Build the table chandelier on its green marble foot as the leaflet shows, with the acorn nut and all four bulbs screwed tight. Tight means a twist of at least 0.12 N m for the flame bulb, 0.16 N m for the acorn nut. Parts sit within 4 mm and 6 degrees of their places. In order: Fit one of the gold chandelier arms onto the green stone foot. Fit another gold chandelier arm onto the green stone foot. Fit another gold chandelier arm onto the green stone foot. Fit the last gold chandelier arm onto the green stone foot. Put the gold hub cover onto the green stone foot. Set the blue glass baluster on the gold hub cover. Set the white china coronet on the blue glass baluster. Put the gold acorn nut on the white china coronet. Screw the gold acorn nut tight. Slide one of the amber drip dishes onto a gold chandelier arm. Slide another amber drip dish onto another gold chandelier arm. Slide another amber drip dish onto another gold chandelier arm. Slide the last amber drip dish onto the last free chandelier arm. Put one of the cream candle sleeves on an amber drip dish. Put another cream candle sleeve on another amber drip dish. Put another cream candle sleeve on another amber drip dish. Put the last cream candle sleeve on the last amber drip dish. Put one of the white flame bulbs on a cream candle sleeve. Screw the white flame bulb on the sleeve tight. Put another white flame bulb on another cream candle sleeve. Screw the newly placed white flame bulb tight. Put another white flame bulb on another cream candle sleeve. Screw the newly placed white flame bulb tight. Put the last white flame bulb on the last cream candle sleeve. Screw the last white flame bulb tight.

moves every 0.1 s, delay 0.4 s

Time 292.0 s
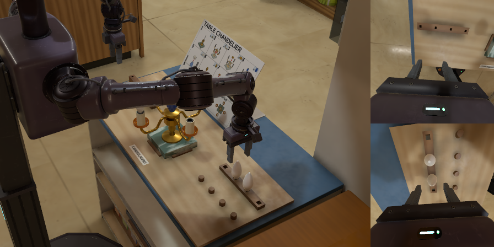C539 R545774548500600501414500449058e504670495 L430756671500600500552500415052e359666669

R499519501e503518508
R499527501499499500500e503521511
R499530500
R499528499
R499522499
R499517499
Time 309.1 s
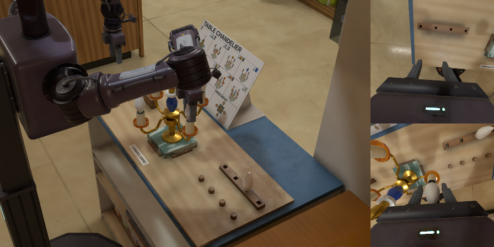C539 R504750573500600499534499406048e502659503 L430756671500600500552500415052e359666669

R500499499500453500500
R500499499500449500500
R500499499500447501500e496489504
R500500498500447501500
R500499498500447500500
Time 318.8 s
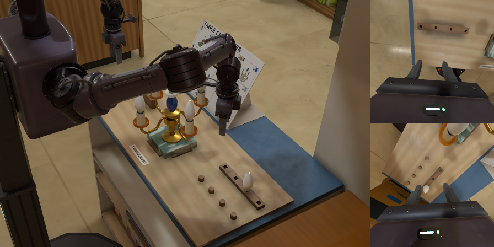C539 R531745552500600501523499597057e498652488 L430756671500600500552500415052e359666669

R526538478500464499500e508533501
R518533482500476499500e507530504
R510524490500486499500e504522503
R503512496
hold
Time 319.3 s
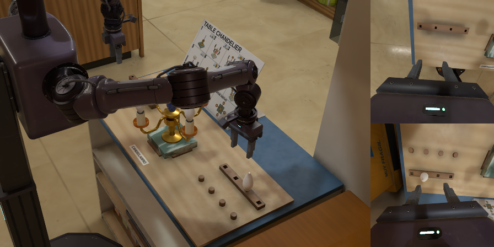C539 R547762539500600501428500570057e502664486 L430756671500600500552500415052e359666669

R499498500500500500500
R499499500
hold
hold
hold
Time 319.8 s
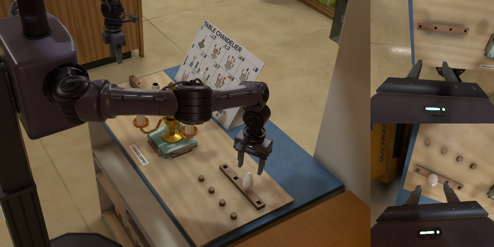C539 R553774534501600500413500550057e504673486 L430756671500600500552500415052e359666669

hold
R499498500
hold
R499499500
hold
hold
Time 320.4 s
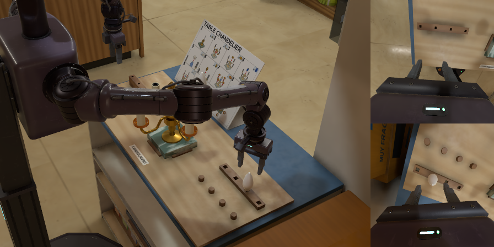C539 R553774534500600500413500550057e504673486 L430756671500600500552500415052e359666669

R498510500500499500500
R498521501500498500500
R499529501
R500531500e503525509
R499528499
R499523499
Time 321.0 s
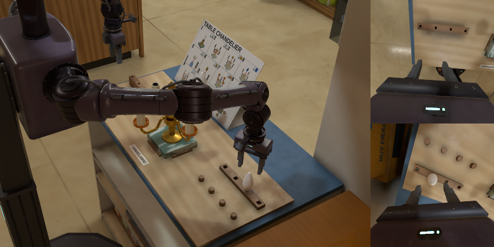C539 R553775535500600500413500549057e504674487 L430756671500600500552500415052e359666669

R499517500
R498512499
R499506499
hold
R499500499
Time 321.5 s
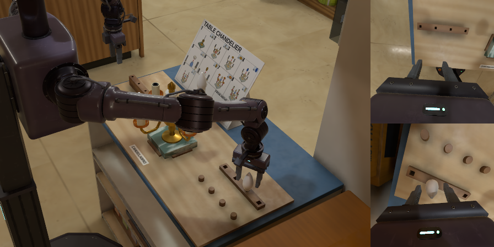C539 R553791535500600500412500548057e505684491 L430756671500600500552500415052e359665669

hold
R499499499500500500460
R499499499500500500460
R499499499500500500460
hold
hold
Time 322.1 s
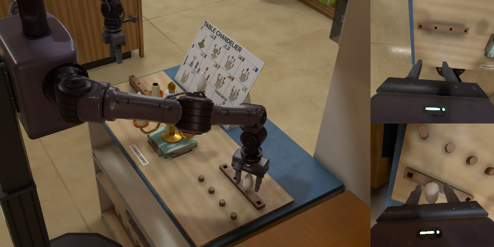C539 R553795535500600500412500548057e505686492 L430756671500600500552500415052e359665669

R499499499500500500460
R499499499500500500464
hold
R499497500
R499488500500499500500
R498475500501498500500
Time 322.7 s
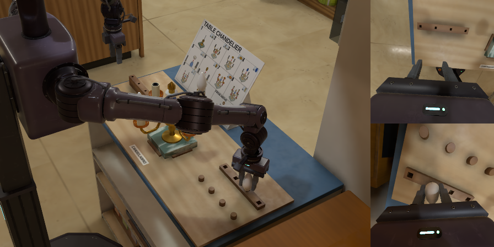C539 R553795535500600500412500548033e505686492 L430756671500600500552500415052e359665669

R497459502501496500500
R494447504500493500500
R490442509499490500500
R486443514499487500500
R481445519500484501500
R477448524500482501500e496472508
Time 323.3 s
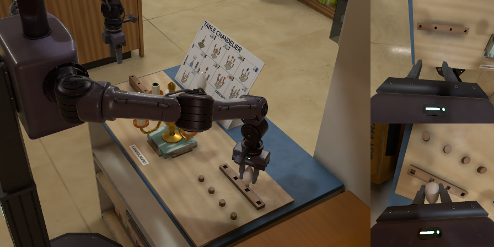C539 R553784536500600501411500545033e505680488 L430756671500600500552500415052e359665669

R474451529500479500500e495467516
R471455532500476500500e493466520
R467460535500472501500e491466524
R466464536499470501500e491470527
R465468538500468500500e490473529
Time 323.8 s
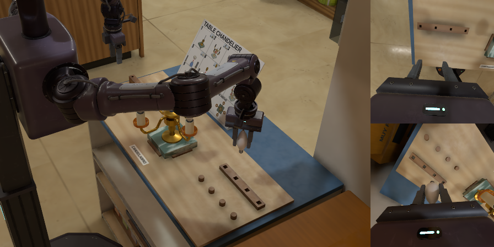C539 R545753545500600501402500520033e502665486 L430756671500600500552500415052e359665669

R463472540500466500500e486472531
R462476541500465500500e485476534
R461480542500465501500
R460484543500467501500
R461487544501468500500
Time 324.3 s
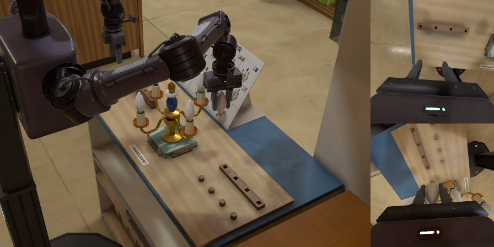C539 R527732565500600500406500465033e497647497 L430756671500600500552500415052e359665669

R460492544501470500500
R459496543501473500500
R460501544501477500500
R460507543500480500500
R461516542500482500500
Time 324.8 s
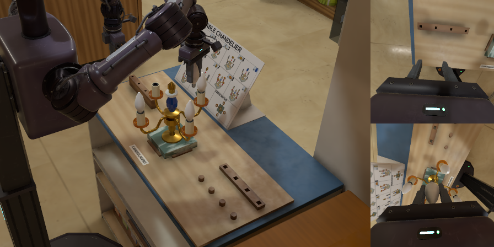C539 R505722589500600500447500415033e488636516 L430756671500600500552500415052e359665669

R464524539501485500500
R470533532501488500500
R478539523501491500500
R488535512501494500500
R496525503501496500500
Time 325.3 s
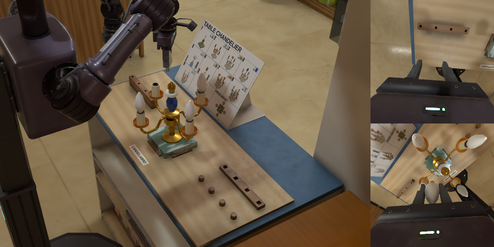C539 R482724614500600499489499401033e476637539 L430756671500600500552500415052e360665669

R500513499
hold
hold
hold
hold
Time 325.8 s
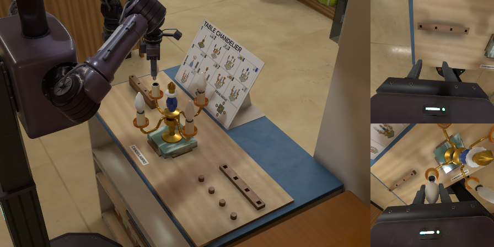C539 R471742626500600500506500400033e472647552 L430756671500600500552500415052e360665669

hold
R501499497
hold
hold
hold
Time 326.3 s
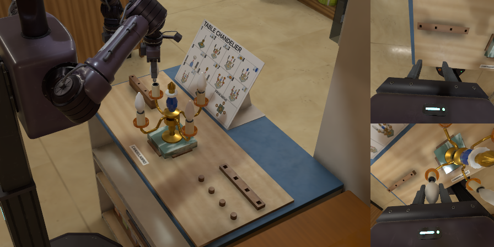C539 R471744626500600500506500400033e472648552 L430756671500600500552500415052e360665669

R500503498
R501506499
R500507499
R500507498
R500508498
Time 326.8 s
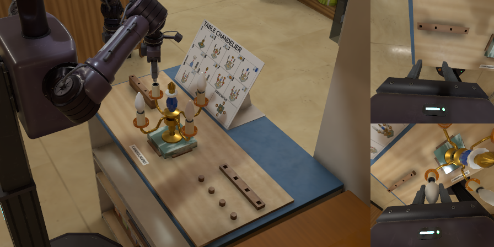C539 R472744626500600500506500400033e472648552 L430756671500600500552500415052e360665669

R499508498
hold
R500501497
hold
hold
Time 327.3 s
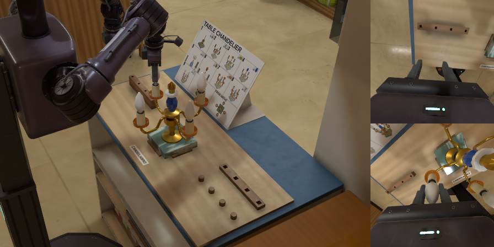C539 R472748626500600500506500400033e473650553 L430756671500600500552500415052e360665669

R500500497500509500500
R500500497500521500500
R500500497500534500500
R500500498500544500500
R500501498500549500500
R500500498500551500500
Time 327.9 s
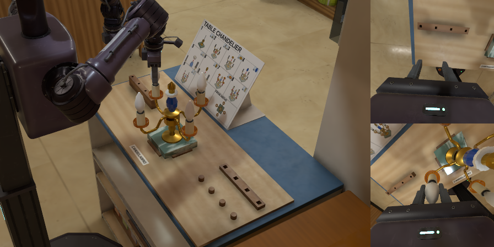C539 R472749626500600500500500400033e473651553 L430756671500600500552500415052e360665669

R500500498500552500500
R500501498500552500500e501509503
R501501498500552500500e498503503
R501501497500552500500e497500503
R501501497500552500500
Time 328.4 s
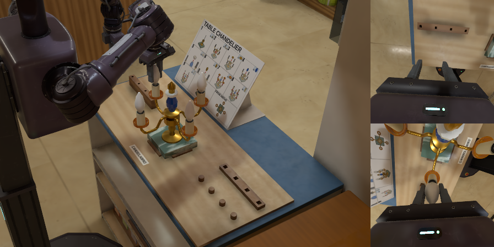C539 R472749626500600500435500424033e477658553 L430756671500600500552500415052e360665669

R501501497499552500500e497503504
R501501497499551500500e495499504
R501500497500551500500e497500503
R501501497499552500500e498504503
R501501497499552500500e497502503
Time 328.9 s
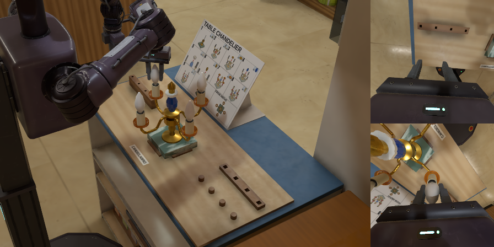C539 R472749626500600500403500525033e479660553 L430756671500600500552500415052e360665669

R501500497500552500500e497500503
R501501497499552500500e497501503
R501501496499552500500e498503503
R501501496500552500500e499502502
R501501496499551500500e498502502
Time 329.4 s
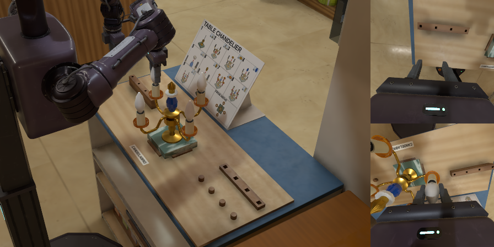C539 R472749626500600500468500595033e478660553 L430756671500600500552500415052e360665669

R501501496499551500500e497502503
R500501496499552500500e497501503
R500501496499552500500e498503503
R500501496499552500500e498503503
R500501496499552500500e497502503
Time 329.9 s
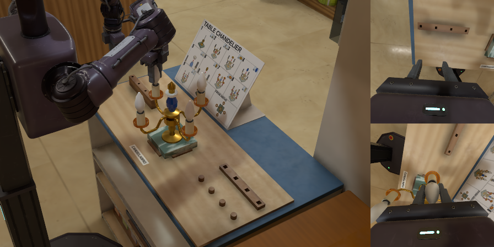C539 R472749626500600500562500578033e478660553 L430756671500600500552500415052e360665669

R500501496500552500500e498503503
R500501496500551500500e498503503
R500501497499549500500e499507503
R500501497500545500500
R500500497500535500500
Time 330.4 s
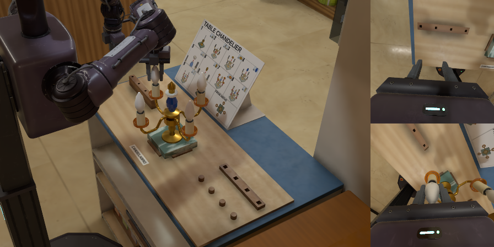C539 R472749626500600500599500489033e478660553 L430756671500600500552500415052e360665669

R500500497500524500500
R500500497500513500500
hold
hold
R500499498500500500500
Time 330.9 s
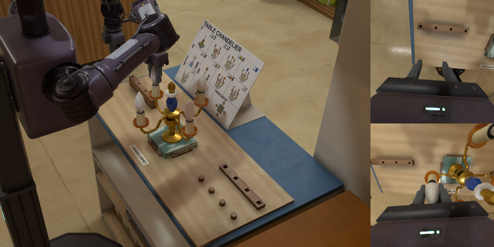C539 R472749626500600500557500418033e480663553 L430756671500600500552500415052e360665669

hold
hold
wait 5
R499499498500500500515
hold
hold
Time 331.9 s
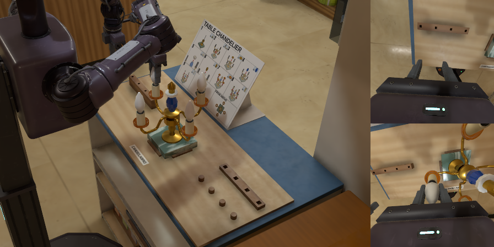C539 R472749626500600500546500411033e480664553 L430756671500600500552500415052e360665669

hold
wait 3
R500500498500493500500
R500501497500483500500
R500500497500471500500
R500499497500459500500
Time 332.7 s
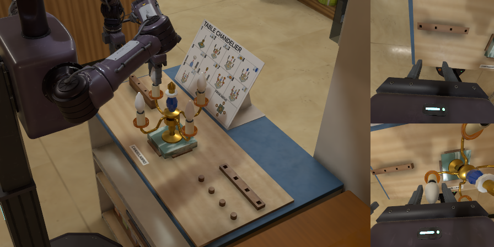C539 R472749626500600500546500411048e480664553 L430756671500600500552500415052e360665669

R499499497500451500500e492488503
R500500498500448500500
R500499498500447500500
R500499498500447501500e490487502
R500499498500447501500
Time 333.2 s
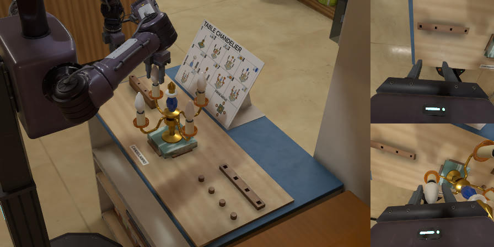C539 R472750626500600500579500439048e479662553 L430756671500600500552500415052e360665669

R500499499501447500500
R500499499501447500500
R500499498500447500500e495497503
R500499498500448500500e499503503
R500500499501448500500e499502502
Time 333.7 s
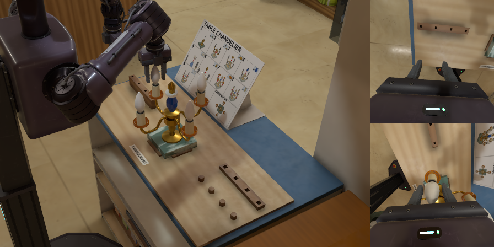C539 R472750626499600499589501545048e475654554 L430756671500600500552500415052e360666669

R500500499501447500500e498501502
R500499499500447500500e498503503
R499499499500448500500e498503503
R499499499501450500500e499502502
R499499498500459500500
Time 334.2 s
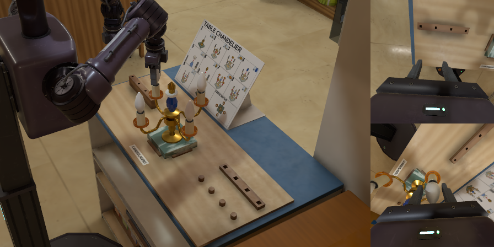C539 R473750626500600500508500600048e473651554 L430756671500600500552500415052e360665669

R499499498500471500500e497501503
R499499498500483500500
hold
R500499499500499500500
hold
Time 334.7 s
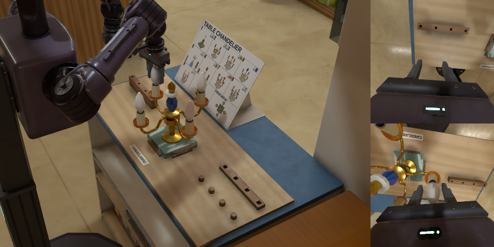C539 R473750626500600499427501569048e472651554 L430756671500600500552500415052e360665669

R499500498501500500460
R499500498501500500460
R500499498500500500460
hold
hold
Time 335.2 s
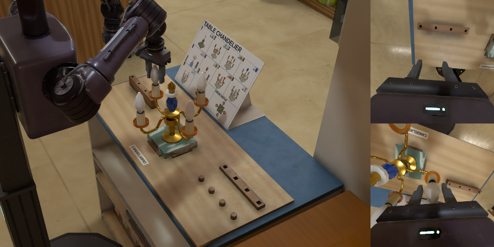C539 R473750626500600499421500561048e472651554 L430756671500600500552500415052e360665669

R500499498500500500464
hold
R500499497500507500500
R500499497500517500500
R500499497500529500500
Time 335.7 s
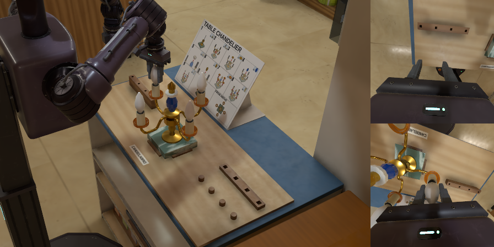C539 R472750626500600500421500561033e472651554 L430756671500600500552500415052e360665669

R500500497500541500500
R500500497500549500500
R500499497500552500500
R500499497500553501500
R500500497500553501500e504511501
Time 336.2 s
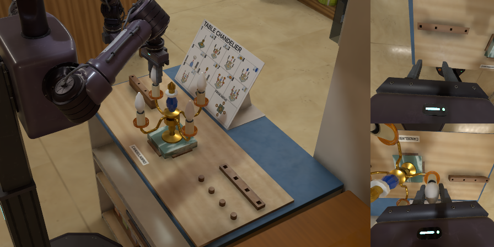C539 R472750626500600500445500584033e474653554 L430756671500600500552500415052e360665669

R500500497500553500500e500505502
R500500497500553501500e500502501
R500500497500553501500e499500501
R500500497500553500500e499503502
R500500497500553501500e500504501
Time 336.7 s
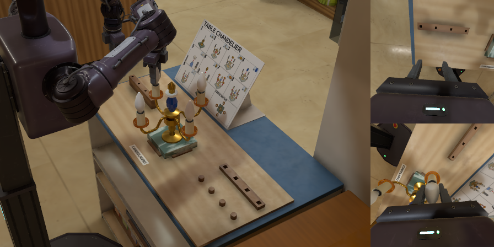C539 R472750626499600500532500595033e479660553 L430756671500600500552500415052e360665669

R500500497500553501500e499500501
R500500497500553501500e499502502
R500500497500553501500e499503502
R500500497500552500500
R500500498500550500500
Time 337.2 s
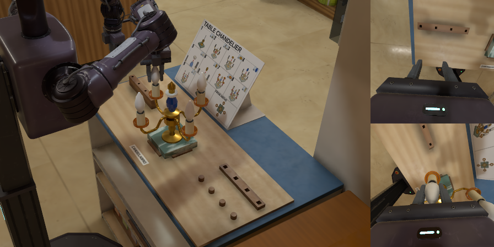C539 R472750626499600501598500522033e479661553 L430756671500600500552500415052e360665669

R500499498501541501500
R500499497501529500500e501505501
R500500497501517500500
R500499497501507500500
hold
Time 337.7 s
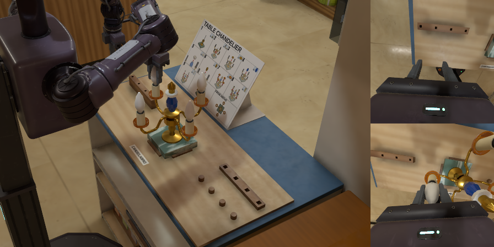C539 R472750626500600501571500429033e480664553 L430756671500600500552500415052e360665669

hold
R500499498500500500500
hold
hold
hold
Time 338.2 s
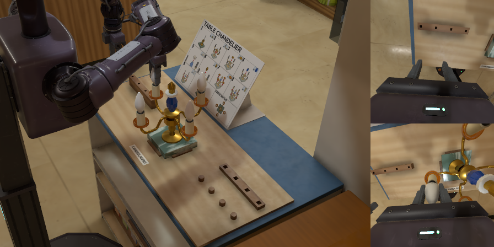C539 R472750626500600501547501411033e481665553 L430756671500600500552500415052e360665669

R500499498500500500500
hold
hold
hold
R500499498500499500515
hold
